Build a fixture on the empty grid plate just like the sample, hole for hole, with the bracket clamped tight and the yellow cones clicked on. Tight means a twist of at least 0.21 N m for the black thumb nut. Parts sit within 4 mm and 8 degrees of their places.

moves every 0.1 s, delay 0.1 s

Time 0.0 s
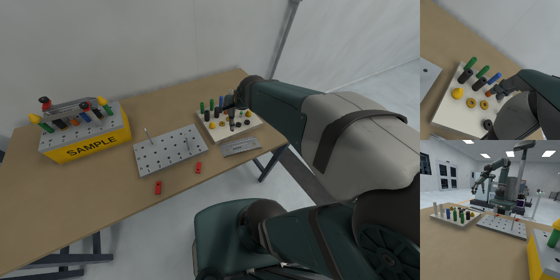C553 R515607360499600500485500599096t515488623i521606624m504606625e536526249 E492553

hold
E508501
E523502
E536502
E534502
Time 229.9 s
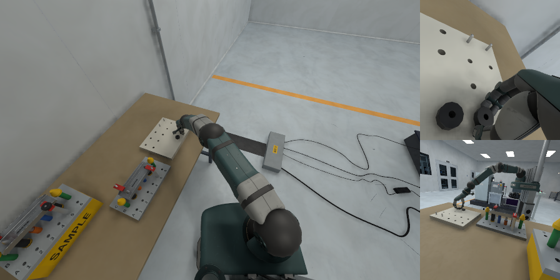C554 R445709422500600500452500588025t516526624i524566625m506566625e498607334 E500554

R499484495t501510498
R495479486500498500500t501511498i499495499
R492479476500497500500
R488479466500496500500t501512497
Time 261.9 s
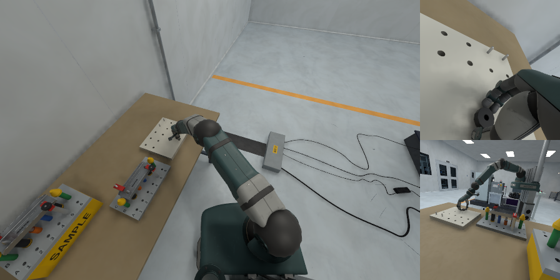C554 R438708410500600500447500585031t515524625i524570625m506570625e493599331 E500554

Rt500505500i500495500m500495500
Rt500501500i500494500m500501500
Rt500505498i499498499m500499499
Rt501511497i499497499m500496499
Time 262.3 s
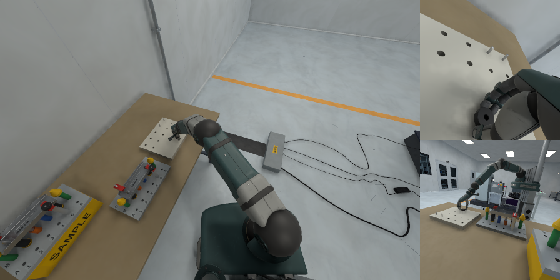C554 R438708410500600500447500585027t515525625i524566626m506568625e493599331 E500554

Rt501514496i499496498m500494498
R500495499t501510498m500495499
R499488498500499500500t501511497i499494498m500495498
R495481492500498500500i499494499
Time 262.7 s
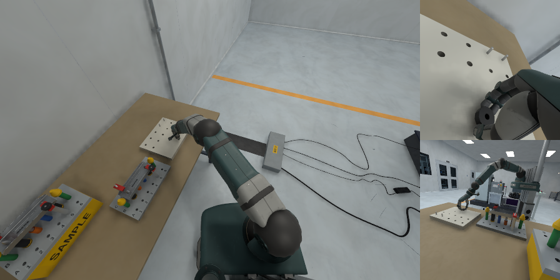C554 R438706410500600500446500584025t515527624i524567625m506568625e493597330 E500554

R488478482500497500500m500494498
R482478472500495500500
R477478465500494500500t501512497
R473478460500493500500
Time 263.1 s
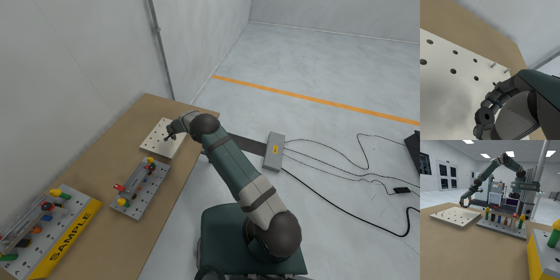C554 R431697399500600500441499581025t515528624i524567625m506568625e491585325 E500554

R471477457499492500500t501514497i499493498m500493498
R471477455499491499500t502515496i499492498
R471478455499491499500
R470479455500492500500m499492497
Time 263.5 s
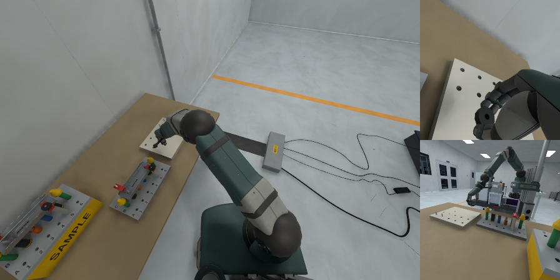C554 R420688381500600500431500573025t515528624i524567625m507568625e486574316 E500554

R469479455500492500500
R469480454499491500500
R469484454499491500500
R469488453500491500500
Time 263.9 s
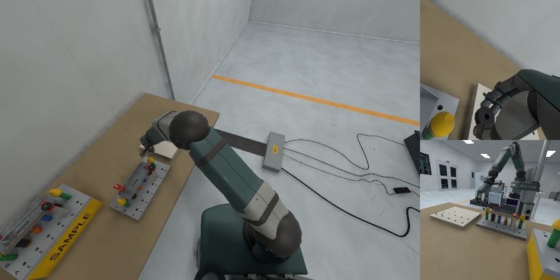C554 R407680362500600500423500563024t515528624i524567625m506567625e482567306 E500554

R468491452500490500500
R468493451500490500500
R468494451499491500500
R469494451499491500500
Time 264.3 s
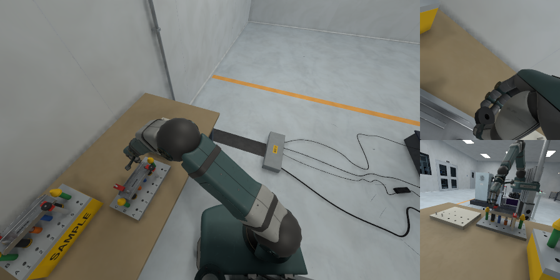C554 R394676342500600500414500552024t515528624i524567625m506567625e477565297 E500554

R469495451500490500500
R469495453500490500500
R470497454500491500500
R475501462500493500500
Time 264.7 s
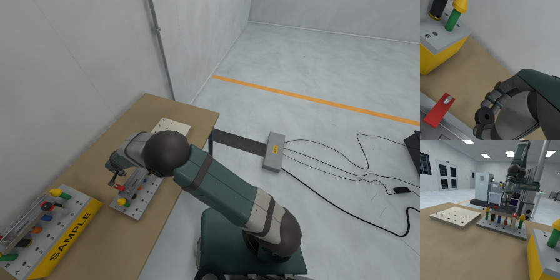C554 R381675323501600500408500539024t515528624i524567625m506567625e472566288 E500554

R483506474500496501500
R491508485500498501500
R496506493
R499503497
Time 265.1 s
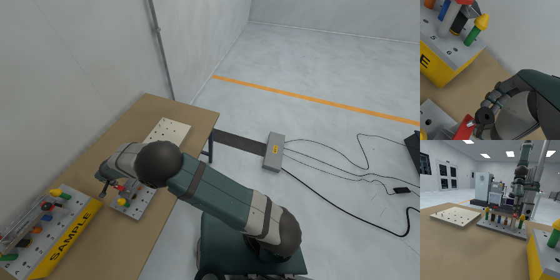C554 R376677316500600500406500535024t515528624i524567625m506567625e469569285 E500554

R500502498500500500500
hold
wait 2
R501500500
R503501499
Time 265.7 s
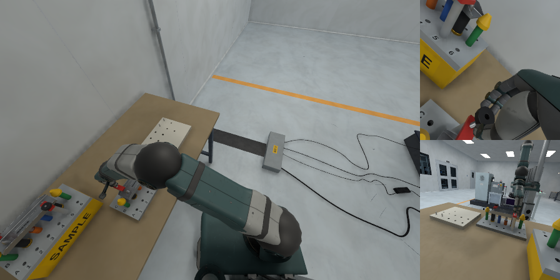C554 R376678315500600500406500535024t515528624i524567625m506567625e469569285 E500554

R503502498
R502503498
R500503499
R500503500t500515496
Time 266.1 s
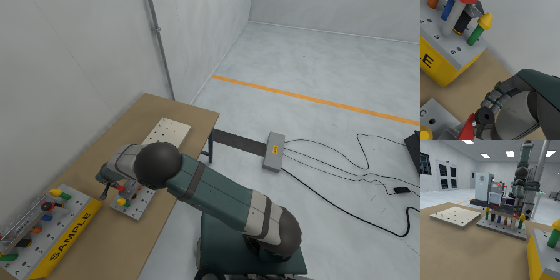C554 R377679315500600500406500535024t515528624i524567625m506567625e468569285 E500554

R500503500
R501504500
R500505500
R500506500
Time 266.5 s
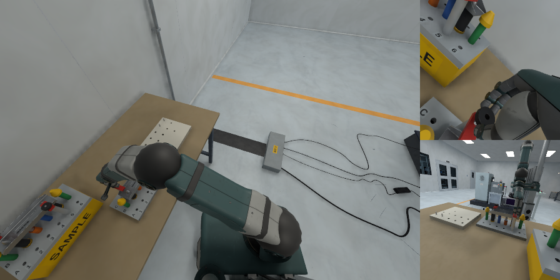C554 R377681314500600500406500535024t514528624i524566625m506567625e468570285 E500554

R500506500
R501505500
hold
hold
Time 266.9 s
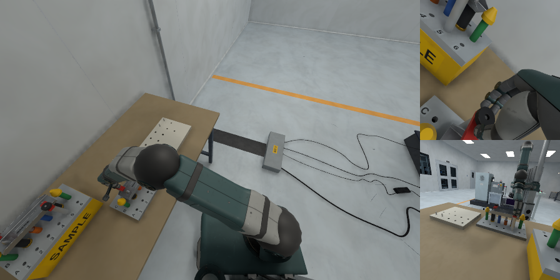C554 R377683315500600500406500535024t514528624i524566625m506567625e467571286 E500554

Rt501509498i499495499m500496499
Rt500501500i500499500m500499500
Rt500498500i500502500m500502500
Rt500496500i500504500m500504500
Rt500493500i500507500m500507500
Rt501493500i500507500m500507500
Rt501496500i500504500m500502500
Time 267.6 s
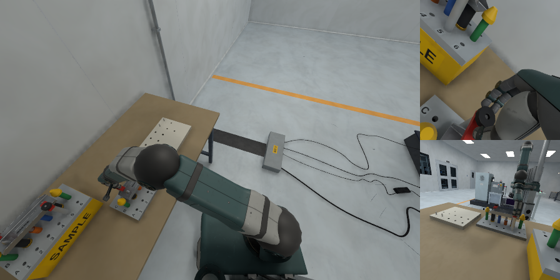C554 R377683315500600500406500535036t514522624i524572626m506573625e467571286 E500554

Rm501500500
R498499497500499500500
R493499488500498500500
R492498481500497500500
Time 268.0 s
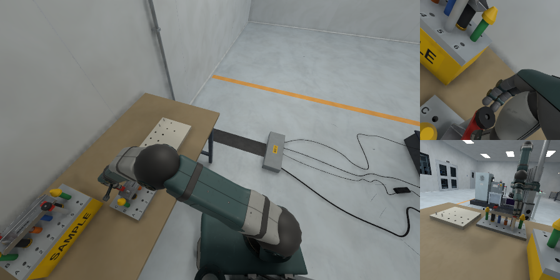C554 R376683313500600500406500534041t515519624i524575626m507575625e467572285 E500554

R497498480500497500500
R505499486500498500500
R513500499500500500500
R516500514500503500500
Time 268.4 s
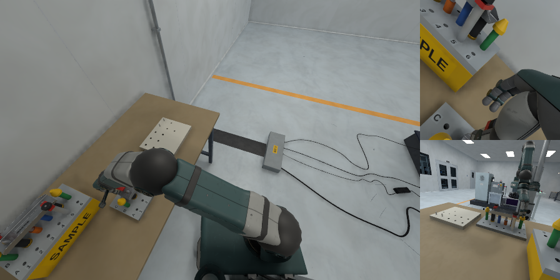C554 R376683307500600500405500530041t515519624i524575626m507575625e467569283 E500554

R516499528500505500500
R514501535500506500500
R509501534499506500500i499499500m498491499
R499501528499504499500i498493499
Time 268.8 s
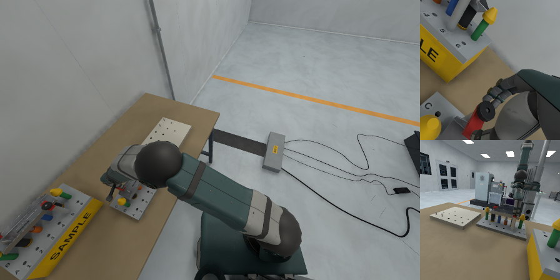C554 R382682318499600500407499537044t515519624i525580626m507576625e470569288 E500554

R483500517m500499500
R475500503500499500500i500499500
R481500484500496501500
R488499471500495501500
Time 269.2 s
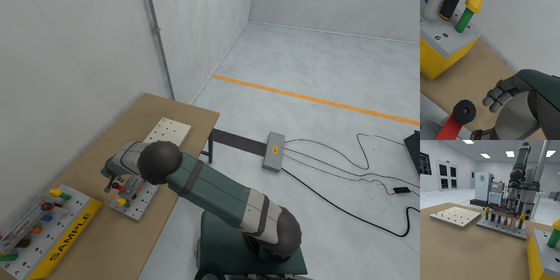C554 R375683322501600500407501538040t515519624i524574625m507574625e467575288 E500554

R488498467500494501500
R490499468500495500500t509504500
R504500474500496500500t509510500
R520501485t503505500
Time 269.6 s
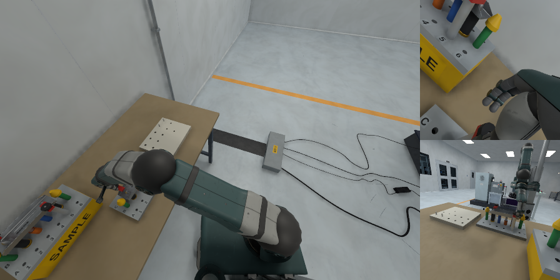C554 R371683309501600500405500531042t515517624i524574625m507574625e466573283 E500554

R524499500500501501500t500501500
R520499514500504500500
R515500527499506500500t499499500
R514501535500507499500
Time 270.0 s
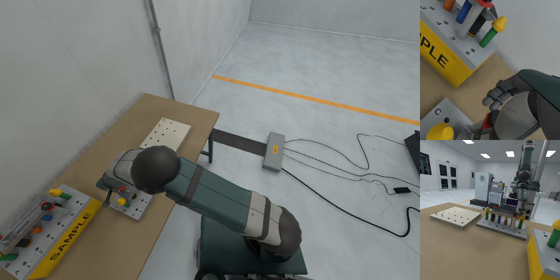C554 R379682311499600500405499533043t516520624i524574625m508581626e469568285 E500554

R510501536500506499500m498491498
R500501528500504499500m499495499
R482501516500501500500i499496499m500499500
R474500502500499500500i500499500
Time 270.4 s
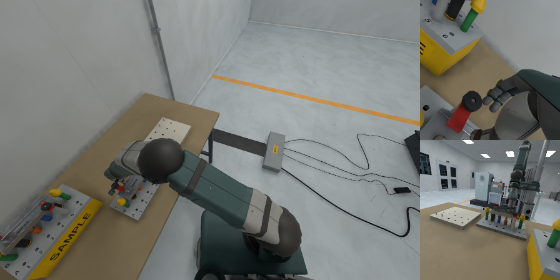C554 R380682322500600500408500539040t515519624i524574625m506573625e468572289 E500554

R481500484500496500500m500501500
R488499472500495501500m500501500
R488499467500494501500
R490499468500495500500t508505500
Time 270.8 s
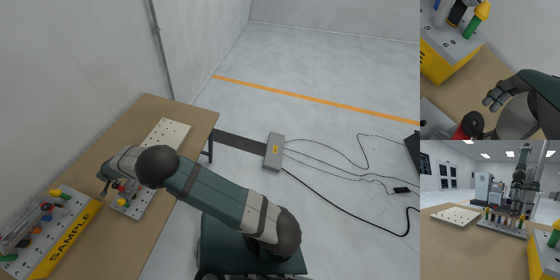C554 R372683315500600500406500534047t508512624i524574626m506574625e465575285 E500554

R504500474500497500500t508510500
R520500485t503505500
R524499500500501501500t500501500
R520499514500503500500
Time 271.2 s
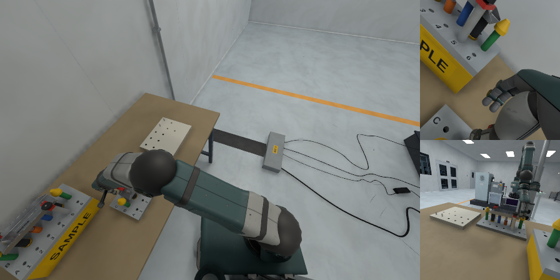C554 R376682307500600500405500530039t516520624i524574626m506574625e467570283 E500554

R516501527500505500500t499499500
R514501535500507499500
R510501536499506499500m498491499
R500501528500504499500i498493499
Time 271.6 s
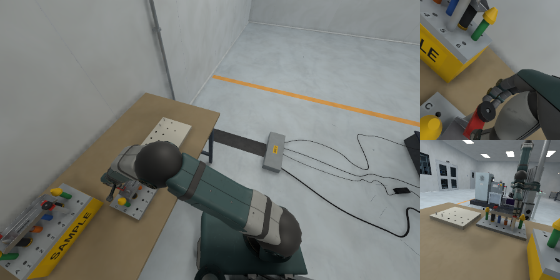C554 R382682318500600500407500537044t516519624i526580626m507576625e470569288 E500554

R482500516500501500500i499496499m500499500
R474500502500499500500
R480500484500496500500i500501500
R488499472500495501500
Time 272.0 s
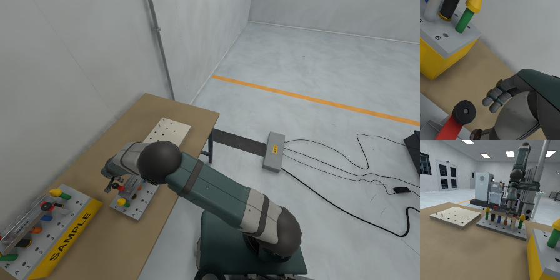C554 R375683322501600500407501538039t516519624i524573625m506574625e467575288 E500554

R488499467500494501500
R490499468500495501500t508505500
R504500474500497500500t509510500
R520500485t503505500
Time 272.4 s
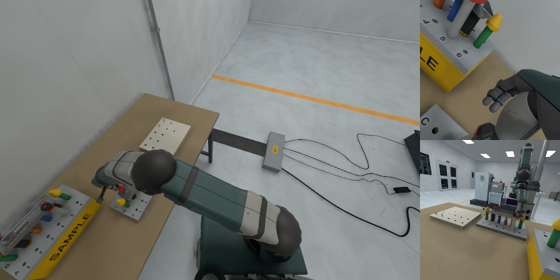C554 R371683309500600500405500531042t515518624i524575625m506574625e466573283 E500554

R524499499500501500500t500501500
R520499514500503500500t498499500
R516501528500506500500
R514502536500507500500
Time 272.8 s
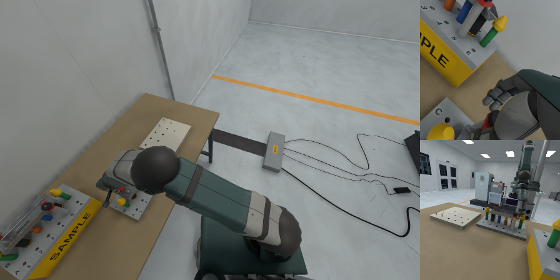C554 R379682311500600500405499532043t516520624i524575625m508581626e469569285 E500554

R510501535499506499500m498491498
R500500528500504499500i498493500
R482500516500501500500m500499500
R474500502500499500500m500501500
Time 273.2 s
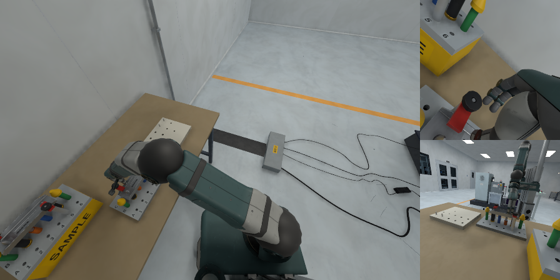C554 R380683323500600500408500539040t515519624i524575625m506573625e468572289 E500554

R480500484500496500500
R488499472500495500500m500501500
R488499467500494501500i500501500
R486499470500495501500t509504501
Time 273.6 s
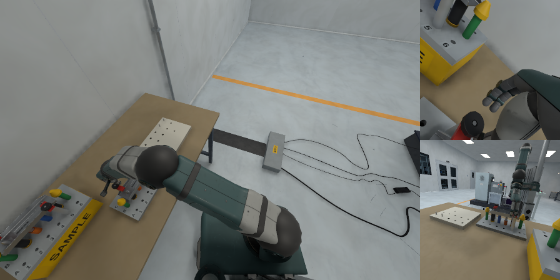C554 R372683315501600500406501534046t507513624i524574626m506574625e465575285 E500554

R489499483t510510500
Rt504506500
R501500500t500502500
Rt498500500
